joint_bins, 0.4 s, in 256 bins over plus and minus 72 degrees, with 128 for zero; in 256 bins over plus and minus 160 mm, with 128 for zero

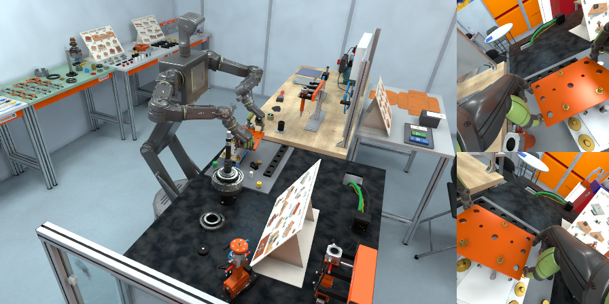R joints 88 69 -98 113 63 -49 56, 497 -269 981, -2 19 -98, 100 3 -1, 34, tips 14 12 124, 16 80 125, 6 44 74, -10 40 66, -21 39 60. L joints 79 13 -87 101 42 -82 97, 487 -81 986, 1 -23 -97, -100 -4 0, 34, tips 15 -13 124, 15 -81 125, 6 -43 74, -10 -40 66, -21 -39 60. Torso joints 467. Base. Camera 940 -1588 1834, -31 78 -54, 92 39 3

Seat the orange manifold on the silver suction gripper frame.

128 128 128 128 128 128 128 83 129 129 128 127 129 129 128 128 128 128 128 128 128 128 128 128 128 127 128 127 128 129 51 127 128 128 127 128 128 128 128 128 128 128 128 128 128 128 128 128 128 128
